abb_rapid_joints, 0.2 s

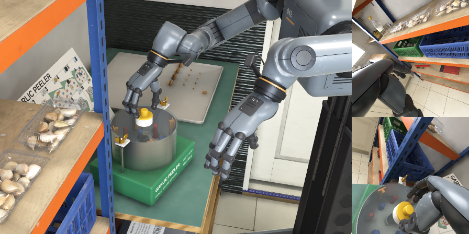R joints 40 34 -46 114 34 -79 39, 558 -7 233, -2 1 -100, 88 47 -1, 50, tips 17 13 124, 27 80 124, 6 80 124, -13 40 66. L joints 64 134 -65 123 -87 55 -134, 427 431 384, -1 -1 -100, -87 -50 1, 96, tips 17 13 122, 29 -106 123, 6 -107 125, -18 -107 121. Torso joints 741. Base. Camera 690 1153 958, -16 -83 -54, -98 17 3
T_ROB_R: MoveAbsJ [40.5,34.2,-46.4,114.1,34.2,-79.0,39.2], vmax, fine, tool0;
T_ROB_R: g_MoveTo 50.2;
T_ROB_R: Set_thumb [16.7,13.4,123.5];
T_ROB_R: Set_index [26.6,79.7,124.2];
T_ROB_R: Set_middle [5.6,80.4,124.2];
T_ROB_R: Set_ring [-13.1,40.3,66.5];
T_ROB_L: MoveAbsJ [64.3,134.2,-64.7,122.9,-87.5,55.2,-134.4], vmax, fine, tool0;
T_ROB_L: g_MoveTo 96.0;
T_ROB_L: Set_thumb [16.9,12.6,122.0];
T_ROB_L: Set_index [29.1,-106.0,123.5];
T_ROB_L: Set_middle [5.6,-106.9,124.6];
T_ROB_L: Set_ring [-18.0,-107.0,121.0];
Set_torso [741.1];
Set_base [0.0,0.0,0.0];

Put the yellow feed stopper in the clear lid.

T_ROB_R: MoveAbsJ [42.2,35.9,-44.3,116.3,37.3,-81.5,39.3], vmax, fine, tool0;
T_ROB_R: g_MoveTo 50.0;
T_ROB_R: Set_thumb [16.9,12.7,123.5];
T_ROB_R: Set_index [27.0,79.0,124.2];
T_ROB_R: Set_middle [5.6,80.5,124.2];
T_ROB_R: Set_ring [-13.3,40.6,66.1];
T_ROB_L: MoveAbsJ [64.3,134.3,-64.7,122.9,-87.4,55.2,-134.4], vmax, fine, tool0;
